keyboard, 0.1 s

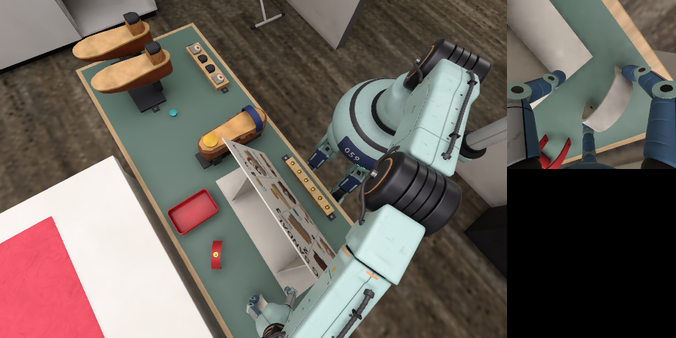R 112 703 -125, 16 97 21, -60 26 -76, 89, tips 0 -48 146, 49 24 147, -51 22 146. Base. Camera 746, 7 94 35, 100 -7 0

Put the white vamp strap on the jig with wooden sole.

> a2 r11 w3 e1 x10 index -1 1 0 middle 1 1 0
